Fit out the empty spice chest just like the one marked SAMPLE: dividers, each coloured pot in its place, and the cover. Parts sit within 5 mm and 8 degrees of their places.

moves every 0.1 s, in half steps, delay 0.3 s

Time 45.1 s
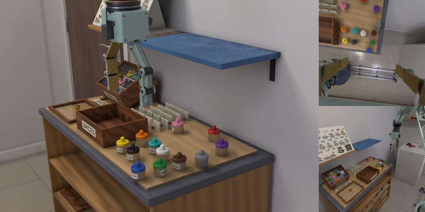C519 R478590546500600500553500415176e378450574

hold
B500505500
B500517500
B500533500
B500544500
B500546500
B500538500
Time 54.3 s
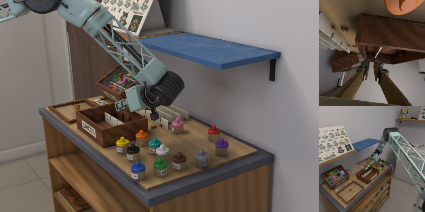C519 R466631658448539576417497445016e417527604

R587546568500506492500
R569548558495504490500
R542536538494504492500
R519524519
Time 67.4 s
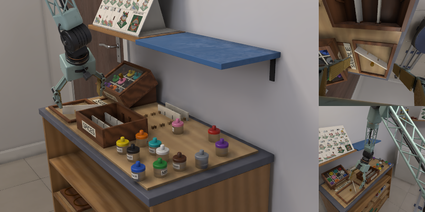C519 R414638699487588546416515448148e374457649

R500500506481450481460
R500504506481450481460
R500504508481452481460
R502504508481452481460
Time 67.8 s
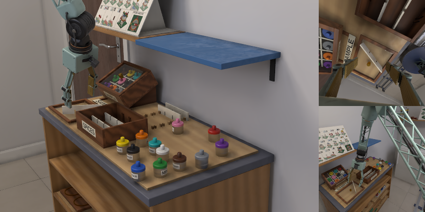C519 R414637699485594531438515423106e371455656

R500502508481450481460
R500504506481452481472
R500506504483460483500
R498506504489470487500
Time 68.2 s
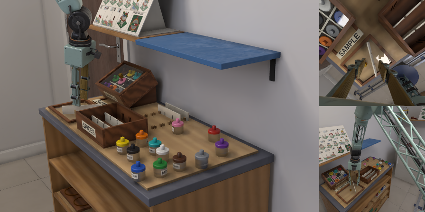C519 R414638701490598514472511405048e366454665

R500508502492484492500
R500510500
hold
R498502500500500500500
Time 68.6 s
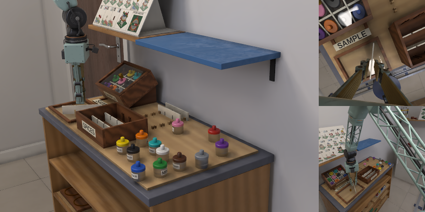C519 R414639702499600501504501400020e361453674

R498500500
hold
hold
hold
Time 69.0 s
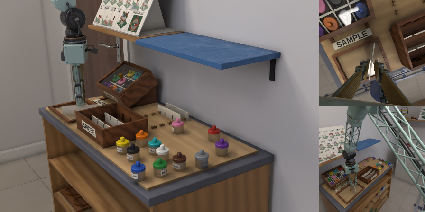C519 R414640702500600500505500400020e361453674

R500516500
R500528500
R502530500
R500518500500500500480
hold
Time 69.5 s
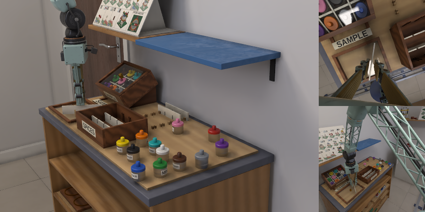C519 R414641702500600500505500400020e362454675

hold
hold
hold
hold
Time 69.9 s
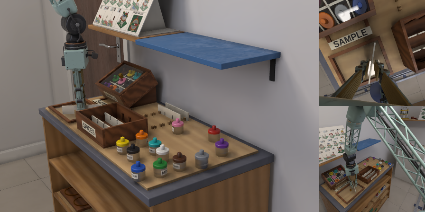C519 R414645702500600500505500400019e364457676

R500498500
R500482500
R502466496
R517452477500494500500
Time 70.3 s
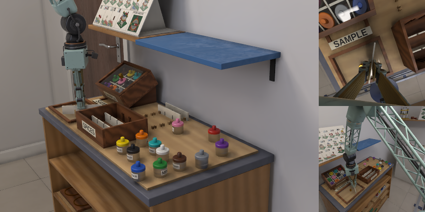C519 R414645702500600500505500400003e364457676

R534450454500490502500
R552446431502484502500
R560444419502482500500
R564448413500480500500
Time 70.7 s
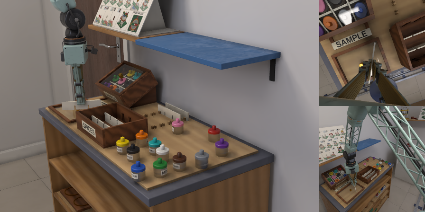C519 R415639700501600500506500400003e361453673

R565454411496478500500
R569470407496476498500
R569486409496478498500
R556508425496482498500
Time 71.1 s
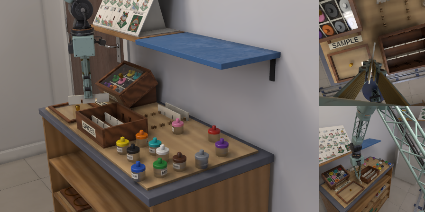C519 R427627684499600502519503402003e362448659

R541522446496488498500
R521524471
R506514492496498498500
R498508502
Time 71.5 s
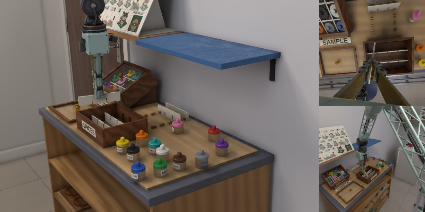C519 R441624665499600502535502406003e368451646

hold
hold
R500502502
hold
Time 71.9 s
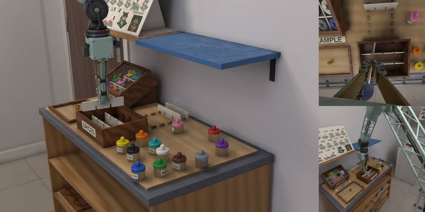C519 R443627663500600500537500407003e369452646

hold
R500514500500500498500
R500530500500496498500
R500538500500478498500
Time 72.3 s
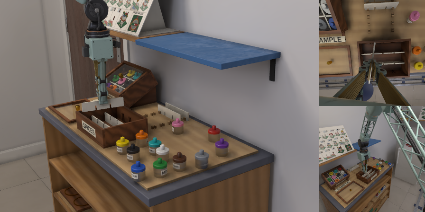C519 R443627663500600500537500407003e370452647

R500534500500464500500
R500534500500472500500
R502540500500488500500
R500542500
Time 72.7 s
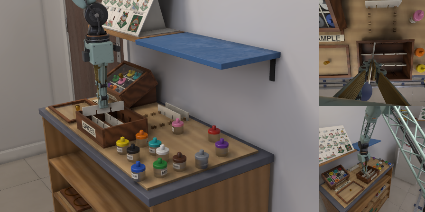C519 R443633663500600500546500411003e373455647

R500540500
R500534500
R500522500502500498512
R498510500
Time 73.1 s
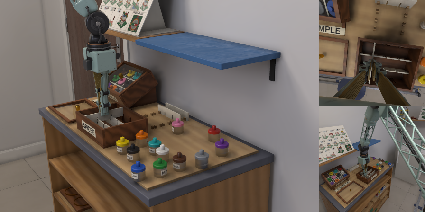C519 R443640663500600500554500416003e377459648

hold
R500500500
hold
hold
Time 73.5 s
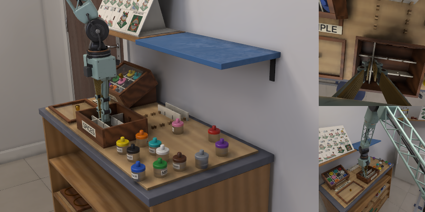C519 R443646663501600501554500416018e379462648

hold
R500472500
R502442502
R514426509510504495500
R531434516523506487500
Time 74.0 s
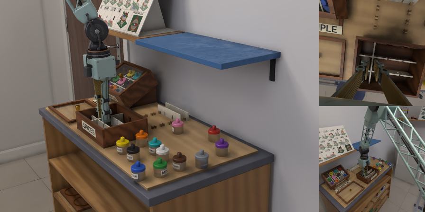C519 R443646663501600501554500416018e379462648

R549452519529506483500
R559466521529506481500
R569486525525504479540
R571496524521502479540
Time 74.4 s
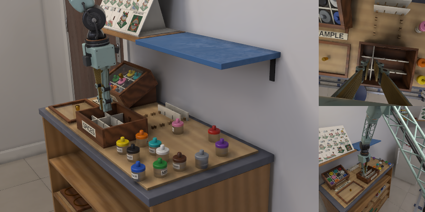C519 R446633665505600507552504415018e372454645

R573502522517500479540
R573510522515500479540
R571514522513502479540
R571520522509502478540
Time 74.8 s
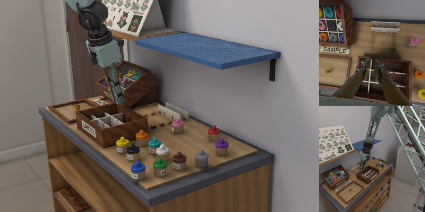C519 R461629670520595525551511415027e374455639

R567520519507500478540
R565520519507500478540
R565522517507500480540
R563524517505502480540
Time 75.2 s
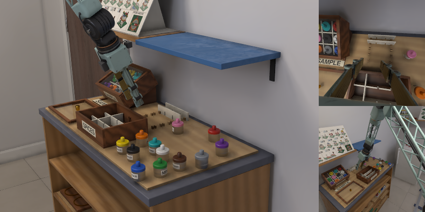C519 R473631674530590531552511415077e379459639

R565526519503502480540
R565528519503502480540
R565530519501500480527
R561532517501500480500
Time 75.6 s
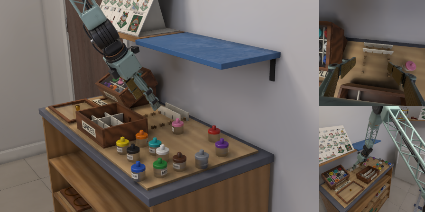C519 R486636678541585534554508416134e385467640

R547526514501502484500
R530520510
R512508505
hold
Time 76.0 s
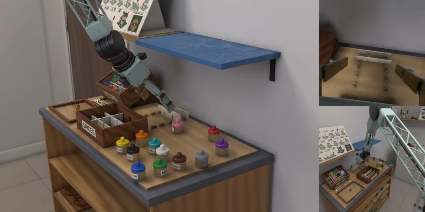C519 R499643683552578535555501416176e393478644

R502502500
hold
hold
hold
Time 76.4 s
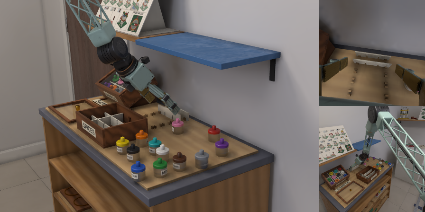C519 R502645684554577535554500416176e394480644

hold
R500500498
hold
hold
hold
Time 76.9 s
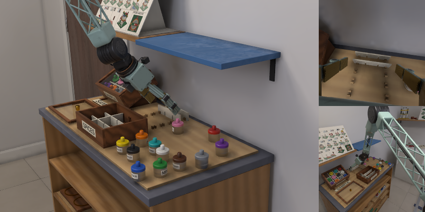C519 R502645684554577534554500416176e394480644

R502498498502500498500
R506494496504500494500
R508498496
R508504502
hold
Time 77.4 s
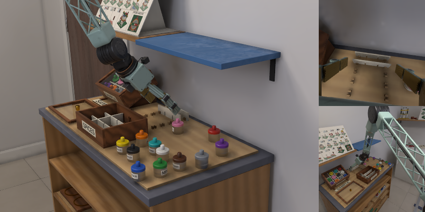C519 R502645683555576535554500416176e394480644

hold
hold
hold
R512518509
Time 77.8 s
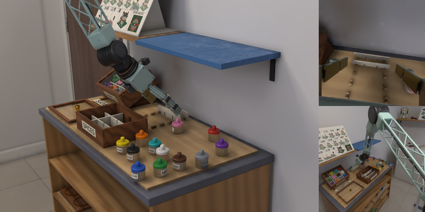C519 R504645683556575536554500416176e395481643

R523534515
R525536515
R516518509500500498481
R506504504
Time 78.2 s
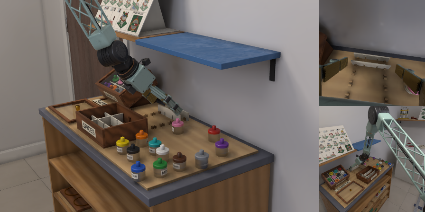C519 R505647684556575536554500416176e396482644

hold
hold
hold
hold
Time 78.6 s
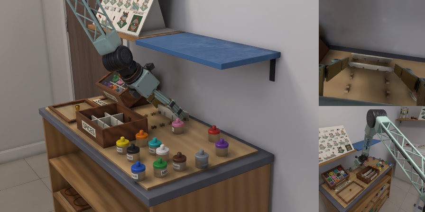C519 R508651686556575536554500416164e399487646

R500496498
R500482500
R494468500500498500500
R462460496500486500500
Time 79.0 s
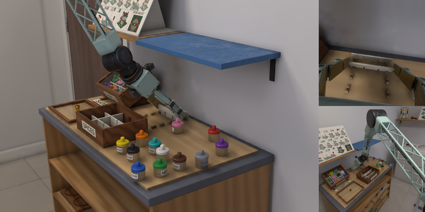C519 R508651686556574536554500416163e399488646

R426464494500472498500
R392468497500460498500
R376474506498454500500
R367478513498452502500
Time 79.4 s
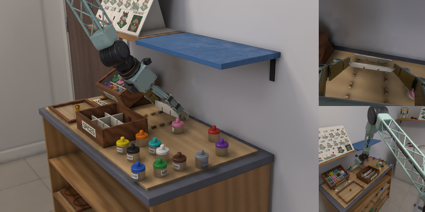C519 R503644686555574539559498419163e396483644

R367480521498450504500
R368484527498450504500
R368486531498452506500
R370486535498454506500
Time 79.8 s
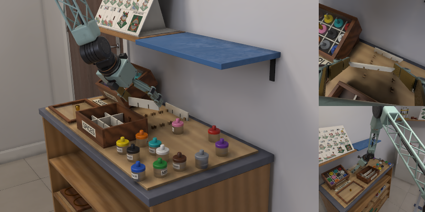C519 R478638687544574551580494440163e389472638

R370490539498454506500
R370492541500456506500
R368498539502458508500
R370510533503460510500
